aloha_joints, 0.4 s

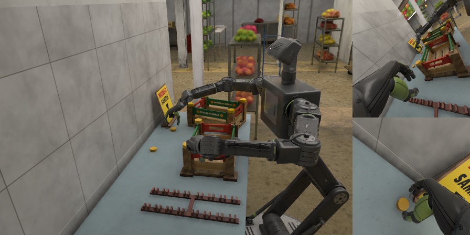R joints 69 65 -76 79 56 -51 43, 585 -467 56, 4 -1 -100, 95 -32 4, 58, tips 15 10 124, 24 83 125, 6 84 125, -10 40 66, -21 39 59. L joints 94 65 -88 75 148 -74 -75, 502 293 238, 7 -40 -91, -17 90 -41, 26, tips 15 -26 125, 24 -67 125, 6 -67 125, -10 -40 66, -21 -39 59. Torso joints 429. Base. Camera 618 1231 804, -3 -92 -39, -100 7 -7
[1.635, 1.138, -1.542, 1.313, 2.588, -1.299, -1.305, 0.27, 0.015, -0.026, 0.125, 0.024, -0.067, 0.125, 0.006, -0.067, 0.125, -0.010, -0.040, 0.066, -0.021, -0.039, 0.059, 1.196, 1.129, -1.322, 1.385, 0.986, -0.895, 0.754, 0.61, 0.015, 0.010, 0.124, 0.024, 0.083, 0.125, 0.006, 0.084, 0.125, -0.010, 0.040, 0.066, -0.021, 0.039, 0.059, 0.429, 0.000, 0.000, 0.000]

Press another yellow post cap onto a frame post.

[1.634, 1.138, -1.542, 1.313, 2.588, -1.299, -1.306, 0.27, 0.015, -0.026, 0.125, 0.024, -0.067, 0.125, 0.006, -0.068, 0.125, -0.010, -0.040, 0.066, -0.021, -0.039, 0.059, 1.197, 1.122, -1.375, 1.371, 0.973, -0.848, 0.786, 0.61, 0.015, 0.010, 0.125, 0.024, 0.083, 0.125, 0.006, 0.083, 0.125, -0.010, 0.040, 0.065, -0.021, 0.039, 0.059, 0.430, 0.000, 0.000, 0.000]
